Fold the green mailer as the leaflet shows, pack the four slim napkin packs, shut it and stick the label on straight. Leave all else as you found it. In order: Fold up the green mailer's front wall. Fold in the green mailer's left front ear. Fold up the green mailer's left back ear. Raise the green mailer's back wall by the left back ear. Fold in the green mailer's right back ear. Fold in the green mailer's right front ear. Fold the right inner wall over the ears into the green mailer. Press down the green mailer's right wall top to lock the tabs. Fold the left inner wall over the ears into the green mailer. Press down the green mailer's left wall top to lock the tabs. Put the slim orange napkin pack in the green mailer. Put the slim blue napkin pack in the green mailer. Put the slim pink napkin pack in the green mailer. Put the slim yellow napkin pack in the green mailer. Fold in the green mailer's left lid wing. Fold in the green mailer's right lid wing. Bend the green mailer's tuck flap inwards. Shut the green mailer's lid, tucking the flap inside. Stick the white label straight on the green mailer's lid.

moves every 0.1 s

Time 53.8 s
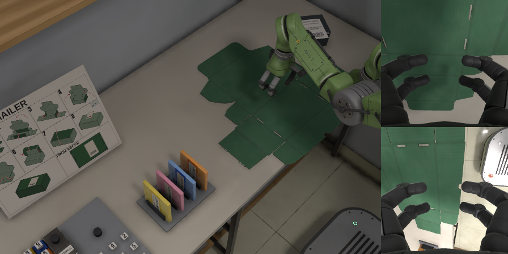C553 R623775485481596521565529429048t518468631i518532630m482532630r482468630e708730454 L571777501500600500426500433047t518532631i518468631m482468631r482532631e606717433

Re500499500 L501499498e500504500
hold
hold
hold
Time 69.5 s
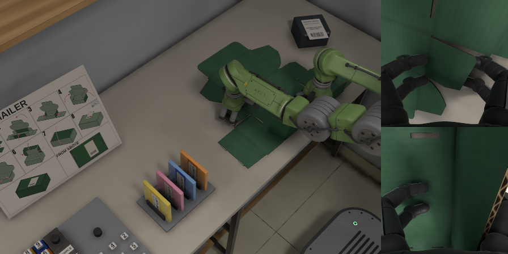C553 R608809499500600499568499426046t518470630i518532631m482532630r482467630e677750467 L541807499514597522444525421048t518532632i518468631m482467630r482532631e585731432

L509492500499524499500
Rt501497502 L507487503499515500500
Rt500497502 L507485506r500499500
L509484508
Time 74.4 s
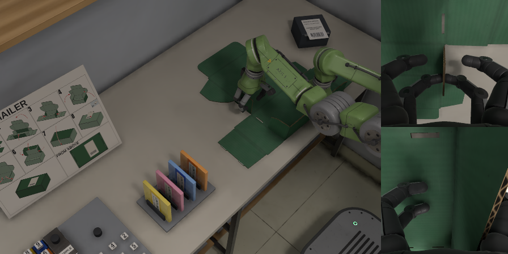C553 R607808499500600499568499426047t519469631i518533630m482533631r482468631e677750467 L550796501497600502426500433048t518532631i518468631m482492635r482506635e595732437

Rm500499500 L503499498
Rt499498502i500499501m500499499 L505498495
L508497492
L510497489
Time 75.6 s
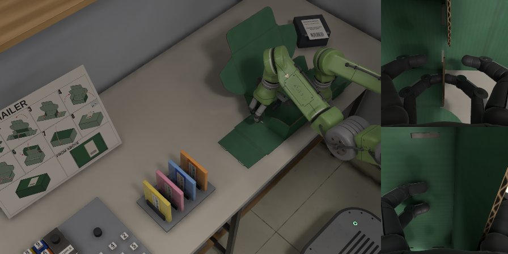C553 R607809499500600499568499426046t518469630i518532631m482532630r482468630e677750468 L562795488497600503426500433048t518532631i518468631m482492636r482506635e606742423

L512512488
L510513490
Rt501498502i500501500 L508512492
L506512493
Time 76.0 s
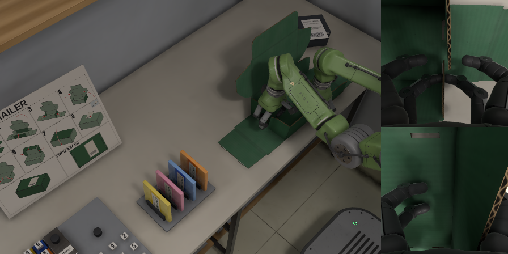C553 R607809499500600499568499426047t518469630i518532631m482532630r482468630e677750467 L565799484497600503426500433048t518532631i518468631m482492635r482506635e609745418

L505511494
L504509496
Rt500498502m500500501
L501503499
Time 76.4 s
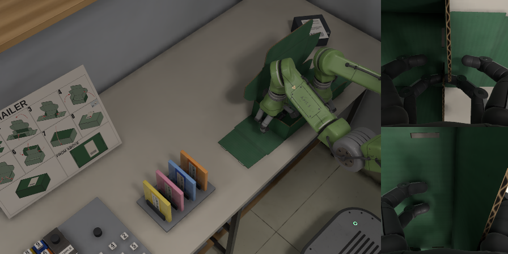C553 R608809499500600498568499426047t519469630i518532631m482532630r482467630e677750467 L567801482497600503426500433048t518532631i518468631m482492635r482506635e610746417

hold
Lt500506507i500507504
Rt499498502i500499500 Lt500488505
Lt500486506i500507504
Lt500481501i500509502
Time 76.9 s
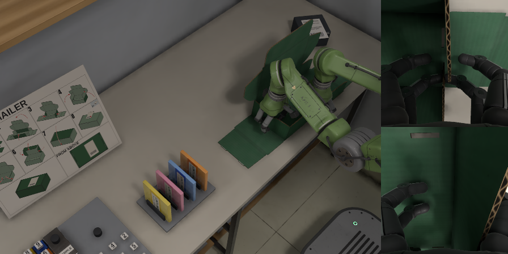C553 R608809499500600498568499426047t518469630i518532631m482532631r482467630e677750467 L567801482497600503426500433034t518524637i518474635m482492635r482506635e610746417

Lt500480499i500510501
Ri500500499m500500499 Lt500479497i500511500
Rt500499502 Lt500481496i500512499
Li500512497
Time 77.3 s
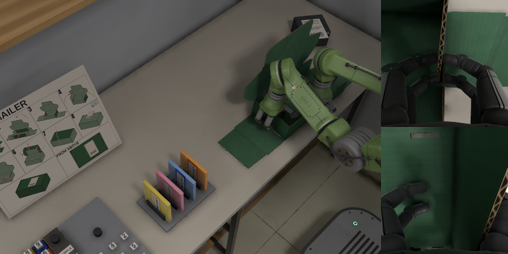C553 R608809499500600499568499426047t518469630i518532630m482532631r482467630e677750467 L567801482497600503426500433000t518500636i518485636m482492635r482506635e610746417

Lt500489495i500513496
hold
Ri500500501
Rt501499502
Lt500487490
L501503500t500486489
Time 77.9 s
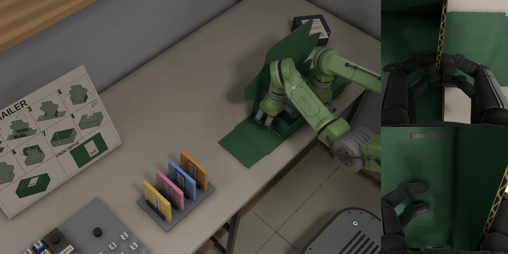C553 R607809499500600498568499426046t519469630i518532631m482532630r482468630e677750468 L566801482497600503425500433000t518498637i518485637m482492635r482506635e610746417

L500506502497500497500t501484488
Ri500501500 L499508504494499495500t501483487
Rr500488507 L499510504495499496500t501482486i500515494m500512494
Rt500499502 L499513503
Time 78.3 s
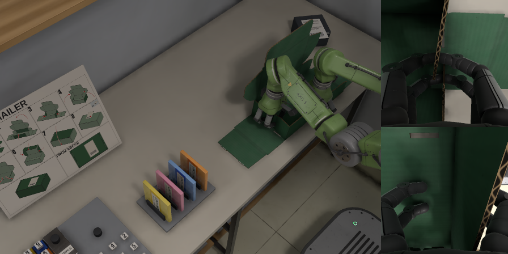C553 R608808499500600498568499426048t519468631i518532631m482532630r482466630e676750468 L566802483501600499426500433000t519496636i518483638m482493634r482506634e608744420

Ri500499500 L500515502
Ri500499500 L500516502
Rt499500501r500490506 L500518502
L500519501
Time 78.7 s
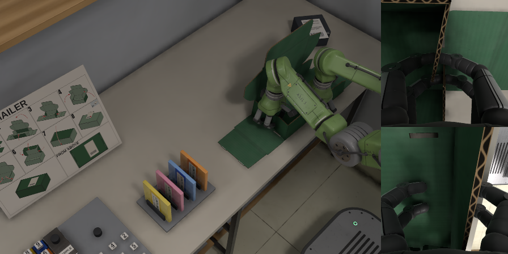C553 R608808499500600498568499426048t519468631i518532631m482532630r482466631e676750468 L566803483501600499426500433000t519495636i518482637m482493633r482507634e608744421

Rr500491506 L501522501
L501525500t499498498
Rt500501501 L502527500t498497496
Rr500493506 L502528499t498496494
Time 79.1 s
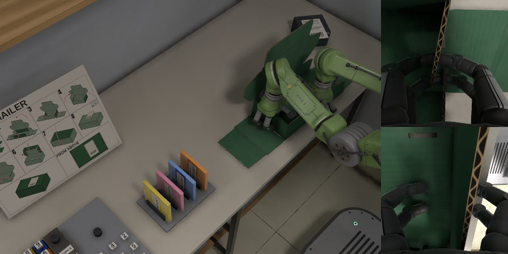C553 R608808499500600498568499426047t518469631i518532631m482532630r482466631e676750468 L566805483501600499426500433000t518496634i518482636m482494633r482507634e607744421

Rr500493506 L502523498500500502500t499493493
L503518497504500505500t500490491
Rr500492506 L503517497506500506500t501487489
L503516497506500506500
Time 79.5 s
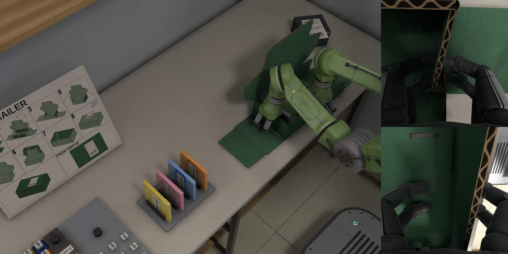C553 R608808499500600498568499426046t518470631i518532631m482532630r482467631e676750468 L566807483495600506426500433000t517496631i518482636m482494634r482507634e611747416

Rt501499502r500493506 L503516497504500504500t502496504
Lt503493503
Lt504490501
Lt503486495
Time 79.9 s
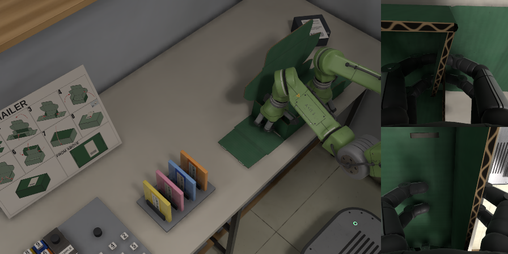C553 R608808499500600498568499426045t519470631i518532631m482532630r482467631e676750468 L566807484492599511426501433000t519496636i518482636m482493635r482507635e613749413

R504513499 Lt502484490
R504500499 Lt500485488
R504483499
R502464500t499499500r500495504
